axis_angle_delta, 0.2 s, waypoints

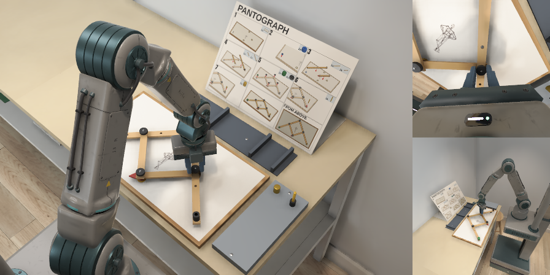R 448 77 854, 0 0 -100, 78 -63 0, 23. Camera -96 -452 1853, 49 44 -76, 65 -76 -2

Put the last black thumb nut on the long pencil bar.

position: 0.0 0.0 -0.1; rotation: 0.00 -0.01 -1.00 55.1; gripper: 1.3
